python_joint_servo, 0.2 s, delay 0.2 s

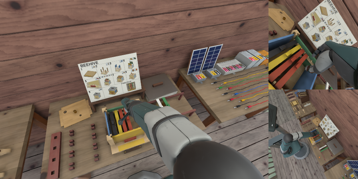R joints -90 30 111 2 -8, 42 569 227, 9 1 -100, -12 99 -1, 25, tips 15 19 124, 15 75 125, 6 44 74. Torso joints 689. Base. Head 70 53. Camera -39 243 873, 21 57 -79, 94 -35 0
arm.servo_j([-1.579, 0.528, 1.930, 0.038, -0.140])
arm.gripper.move(0.025)
arm.move_thumb(0.015, 0.019, 0.124)
arm.move_index(0.015, 0.075, 0.125)
arm.move_middle(0.006, 0.044, 0.074)
torso.move(0.689)
base.move(0.000, 0.000, 0.000)
head.move(1.218, 0.919)

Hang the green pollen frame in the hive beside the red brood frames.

arm.servo_j([-1.578, 0.527, 1.931, 0.037, -0.140])
arm.move_index(0.015, 0.075, 0.126)
arm.move_middle(0.006, 0.044, 0.075)
base.move(0.081, -0.002, -0.058)
head.move(1.216, 0.919)
